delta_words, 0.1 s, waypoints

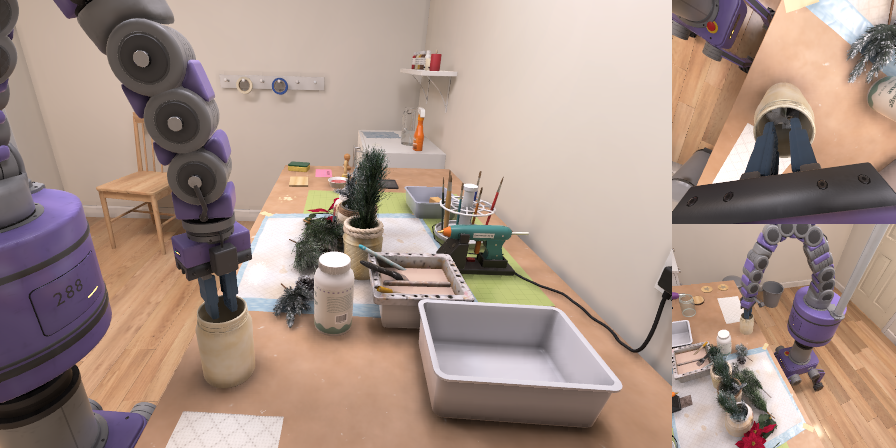R -169 346 459, 1 100 0, 76 -1 65, 19. Base. Camera 473, 1 41 91, 100 -2 0

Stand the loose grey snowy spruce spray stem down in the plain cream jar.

R right 5 up 32 away 16 tipaway 0 open 4 B500500500
